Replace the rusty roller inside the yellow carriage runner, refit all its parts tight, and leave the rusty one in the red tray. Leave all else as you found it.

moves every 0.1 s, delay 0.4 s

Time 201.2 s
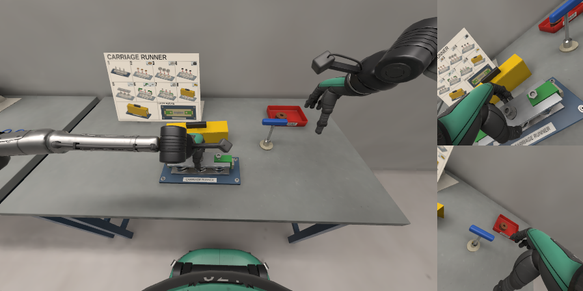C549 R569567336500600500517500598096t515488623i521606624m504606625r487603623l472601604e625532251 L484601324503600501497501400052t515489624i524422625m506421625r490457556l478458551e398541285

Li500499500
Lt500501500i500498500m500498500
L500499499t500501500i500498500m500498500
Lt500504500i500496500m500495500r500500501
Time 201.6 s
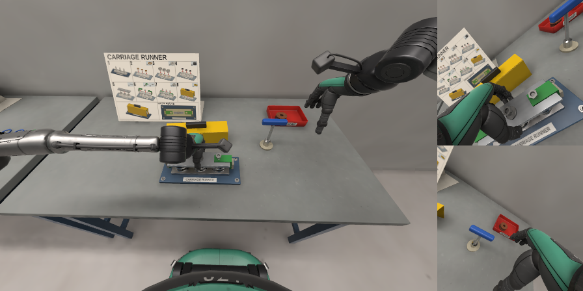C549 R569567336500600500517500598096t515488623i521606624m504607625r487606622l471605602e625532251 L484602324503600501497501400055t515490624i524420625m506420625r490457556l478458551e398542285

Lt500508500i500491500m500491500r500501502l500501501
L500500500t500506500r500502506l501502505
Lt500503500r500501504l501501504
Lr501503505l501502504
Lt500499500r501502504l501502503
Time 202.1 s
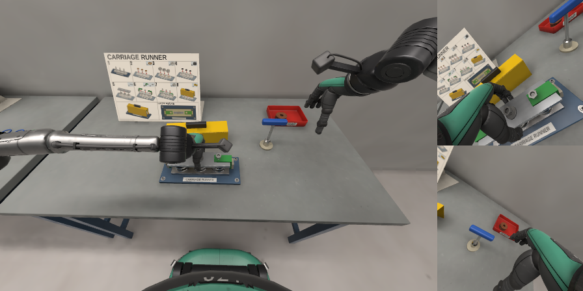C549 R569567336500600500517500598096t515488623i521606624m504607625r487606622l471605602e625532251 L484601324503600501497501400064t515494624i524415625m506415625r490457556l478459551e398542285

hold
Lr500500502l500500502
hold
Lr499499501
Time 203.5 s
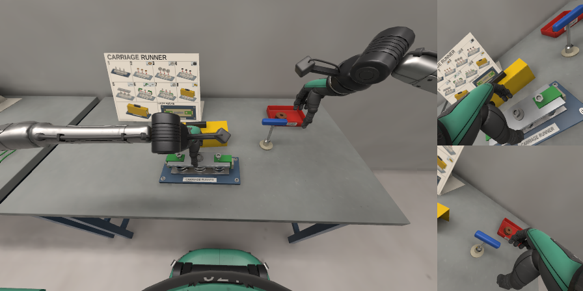C550 R560572345500600500509500600064t515510624i521588625m504589625r487590622l472595607e619533263 L481591323503600501498501400072t515497624i524410625m506410625r490460566l478461559e393536281

Rt500504499i500497499m500499499r500494500l500494500 L448484500499497501500
R500500500t500501500i500497500m500496500l500497500 L448485500499498501500
Rt500503500m500495500l500497500 L448485501500498501500
Rm500496500l500498500 L448485501500497500500
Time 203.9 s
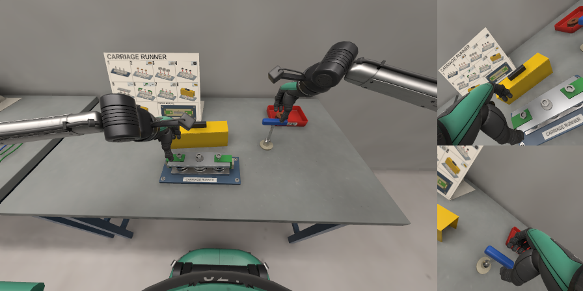C549 R551578354500600500501500600037t515522624i521574625m504575625r487575622l472578609e615535270 L460584324502600501502501400072t515497624i524410625m506410625r490460566l478461559e379533261

Rt500503500m500500499 L448484501500497500500
Rt500499500m500499500 L448484501500497501500
Rt500502500i500498500 L448485500500497501500
Rt500499500i500499500 L449485500500497501500
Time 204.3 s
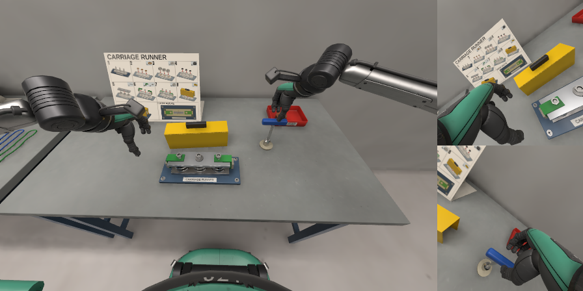C549 R551578354500600501501499600034t515523624i521571625m504572625r487571622l472574609e614535271 L437578324501600501505501400072t515497624i524410625m506410625r490460566l478461559e372532241

L449485501e500504478
Ri500501500 L458488501499498500500
L470491500
L484496500
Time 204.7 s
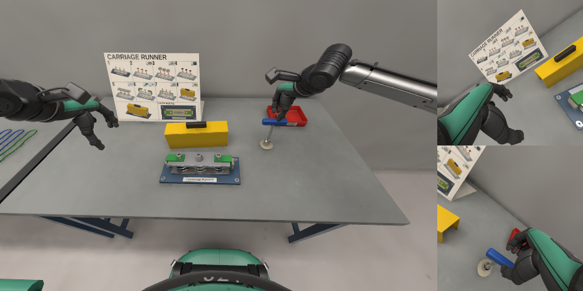C549 R551578354500600501501499600032t515524624i521570625m504571625r487571622l472573609e614535271 L415571325501600501510501400072t515497624i524410625m506410625r490460566l478461559e372531226

L495498500500499501500
hold
hold
hold
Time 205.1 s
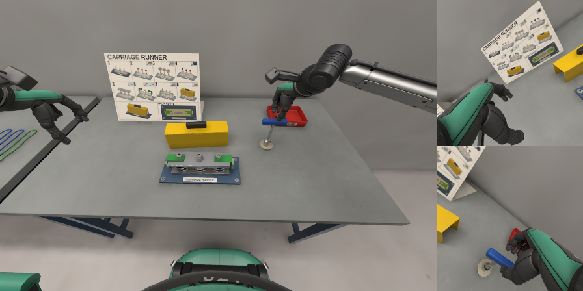C549 R551578354500600501501499600032t515523624i521570626m504571625r487571622l472573609e615535271 L399567325501600500512500401072t515497624i524410625m506410625r490460566l478461559e372532222

hold
hold
L501500500
hold
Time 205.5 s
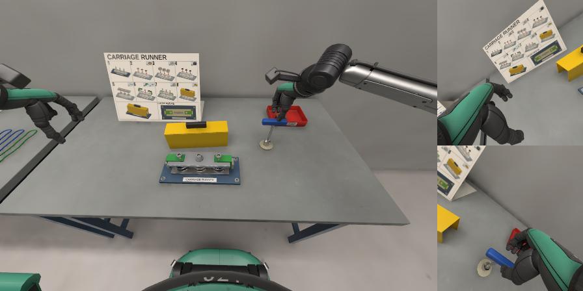C549 R551578354500600501501499600032t515523624i521570626m504571625r487571622l472573609e614535271 L399567325500600500513500401072t515497624i524410625m506410625r490460566l478461559e372532222

hold
L500500500
hold
R501501500
R501505501500502500500
R501510501500503500500
R501514500
R500515500
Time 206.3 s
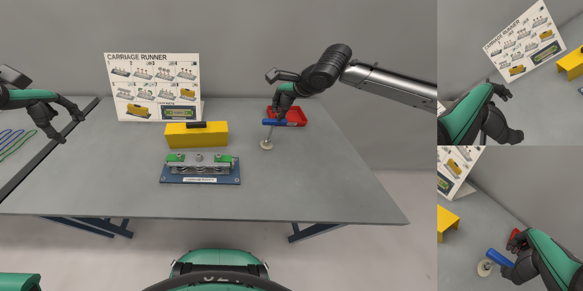C549 R551578354500600501501499600032t515523624i521570626m504571625r487571622l472573609e614535271 L399567325500600500513500401072t515497624i524410625m506410625r490460566l478461559e372532222

R500514500
R500511500t500504500i500495500m500496500r500495500l500496500
R500506500m500495500l500495500
Rt500504500i500494500m500495500r500495500l500495500
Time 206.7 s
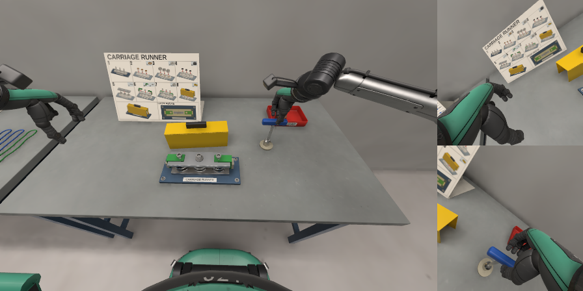C549 R551584354500600501503499600032t515523624i521570626m504571625r487571622l472573609e614537271 L399567325500600500513500401072t515497624i524410625m506410625r490460566l478461559e372532222

Rt500504500i500494500m500495500r500494500l500495500
Ri500494500m500495500r500495500l500494500
Rt500504500i500494500m500495500r500494500l500494500
Rt500504500i500499500m500495500r500494500l500494500
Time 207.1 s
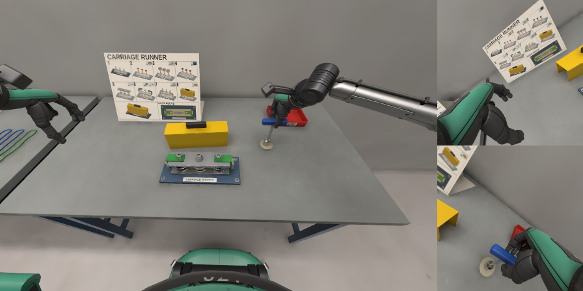C549 R551587355500600501503499600024t515527624i521566626m504566625r487567622l472568609e614538271 L399567325500600500513500401072t515497624i524410625m506410625r490460566l478461559e372532222

Rt500499500m500495500r500494500l500494500
Rt500504499i500496499m500499500r500499499l501495500
Rt501515495i499489496m500498498r500498499
Rt502527491i499485495m500496497r500497499
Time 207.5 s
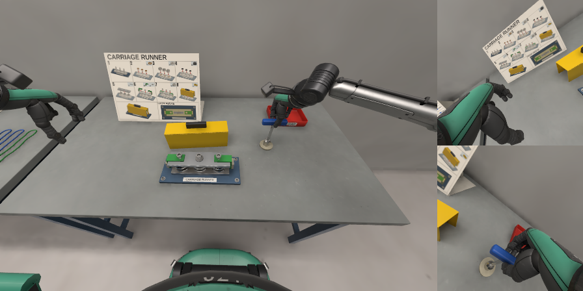C549 R551587355500600501503499600018t515528625i521561626m504561625r487561622l472562609e614538271 L399567325500600500513500401072t515497624i524410625m506410625r490460566l478461559e372532222

Rt502530489i499484494m500494497r501496499
R500497499t502528489
R500491499i499483493m501493497r501495498l500499500
R499484499
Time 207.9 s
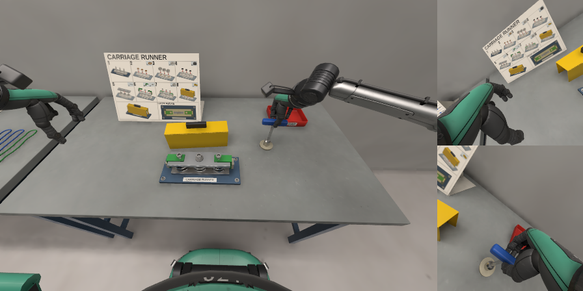C549 R551587354500600501503499600015t516530624i521560626m504560625r487558622l473557609e614538271 L399567325500600500513500401072t515497624i524410625m506410625r490460566l478461559e372532222

R496480498500498500500
R489476493500495500500
R476472486500490500500
R466469480500485500500
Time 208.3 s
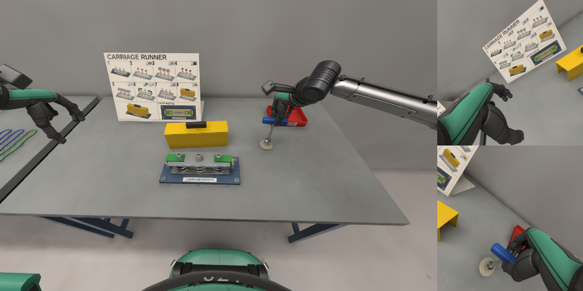C549 R551584354500600501503499600014t516531624i520561626m504560625r488557622l473556610e614537271 L399567325500600500513500401072t515497624i524410625m506410625r490460566l478461559e372532222

R462468477500483500500e495487507
R461468476500483500500
R459471475500482500500t500526489i500482493
R457477474500481500500
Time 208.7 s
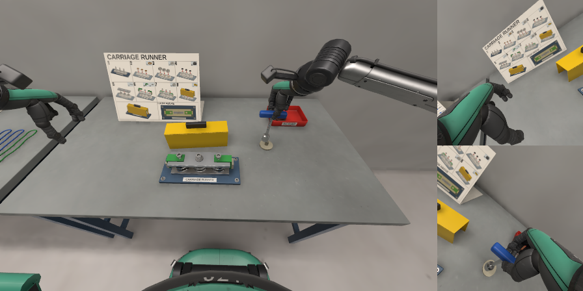C549 R542573349500600501489499599014t517531624i520561626m504559625r488557621l473556610e613534272 L399567325500600500513500401072t515497624i524410625m506410625r490460566l478461559e372532222

R455488473500480500500
R453496471500479500500e485498515
R452499471500479500500e481497517
R456500474499481500500e480498517 L500500500
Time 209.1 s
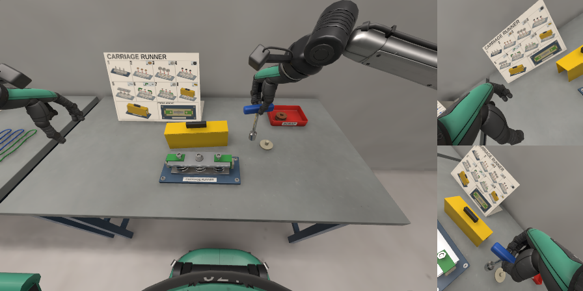C550 R525561338500600502464499593014t516531624i521561626m504559625r488557621l473556610e609529277 L399566325500600500513500401072t515497624i524410625m506410625r490460566l478461559e372532222

R467503480499485501500t499526490e485501512
R480504487500491501500
R492502494
R498500499500499500500
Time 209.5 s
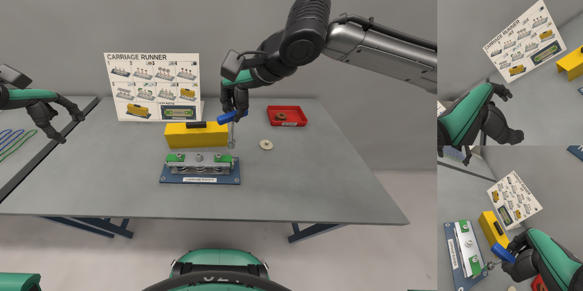C549 R507560328501600502440499580014t516531624i521561626m504559625r488557621l473556610e604529282 L399567325500600500513500401072t515497624i524410625m506410625r490460566l478461559e372532222

hold
hold
R501500500500498501500
R501500500500496501500
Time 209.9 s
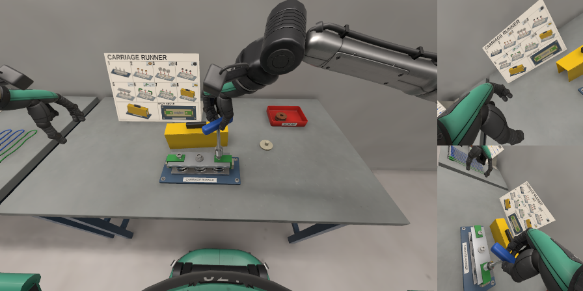C549 R499562323500600501431499572014t516531624i521561626m504559625r488557621l473556610e599529286 L399567325500600500513500401072t515497624i524410625m506410625r490460566l478461559e372532222

R501501500500493502500
R501501500499491502500
R501501501499492501500
R501501501500495501500
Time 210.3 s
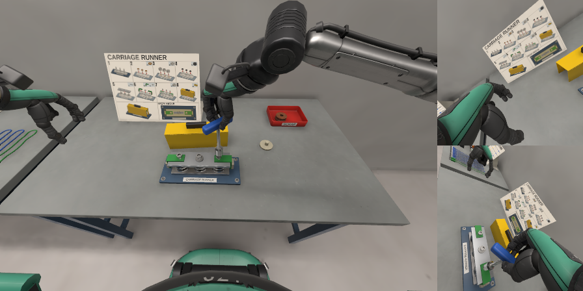C549 R500562323500600501430499571014t516531624i521561626m504559625r488557621l473556610e599529286 L399567325500600500513500401072t515497624i524410625m506410625r490460566l478461559e372532222

R500503500
R500505499500499500500t498526490m500494498
R500504499
hold
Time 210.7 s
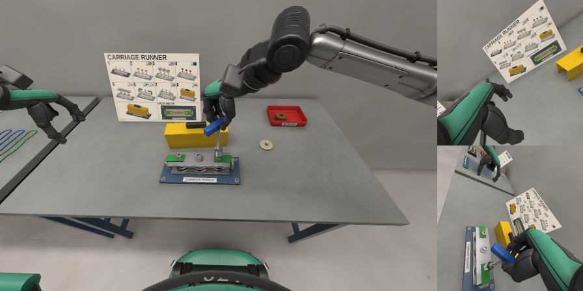C549 R500563323497600500422498562014t516531624i521561626m504559625r488557621l473556610e601532285 L399567325500600500513500401072t515497624i524410625m506410625r490460566l478461559e372532222

hold
hold
hold
R501501500
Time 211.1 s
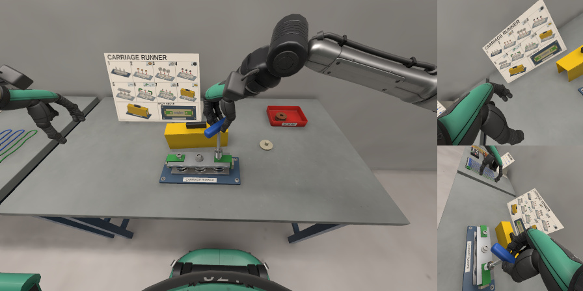C549 R500564323497600500421498562014t516531624i521560626m504559625r488557621l473556610e601533284 L399567325500600500513500401072t515497624i524410625m506410625r490460566l478461559e372532222

R501503500
R500505500
R500505499
hold
R500500500
hold
